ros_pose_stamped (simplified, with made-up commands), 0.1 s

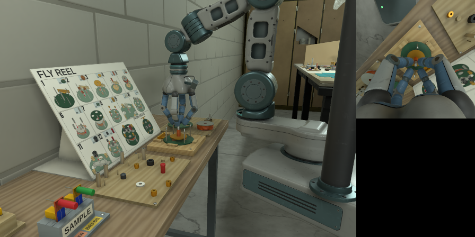R 448 151 85, 0 0 -100, 81 58 0, 22, tips 0 -20 157, 20 0 157, 0 20 157, -21 0 157. Base. Camera -233 713 317, 75 -62 -25, -64 -77 -1
pose: {position: {x: 0.4477, y: 0.1505, z: 0.0851}, orientation: {x: 0.458, y: 0.889, z: -0.001, w: 0.000}}
gripper: {position: 0.0217}
thumb: {thumb_x: 0.0000, thumb_y: -0.0204, thumb_z: 0.1575}
index: {index_x: 0.0203, index_y: 0.0000, index_z: 0.1571}
middle: {middle_x: 0.0000, middle_y: 0.0203, middle_z: 0.1575}
ring: {ring_x: -0.0205, ring_y: 0.0000, ring_z: 0.1574}
base: {forward: 0.0000, left: 0.0000, turn_left: 0.000}

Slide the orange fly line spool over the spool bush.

pose: {position: {x: 0.4545, y: 0.1325, z: 0.0985}, orientation: {x: 0.484, y: 0.875, z: 0.000, w: 0.000}}
gripper: {position: 0.0691}
thumb: {thumb_x: 0.0000, thumb_y: -0.0477, thumb_z: 0.1575}
index: {index_x: 0.0484, index_y: 0.0000, index_z: 0.1572}
middle: {middle_x: 0.0000, middle_y: 0.0484, middle_z: 0.1575}
ring: {ring_x: -0.0487, ring_y: 0.0000, ring_z: 0.1574}
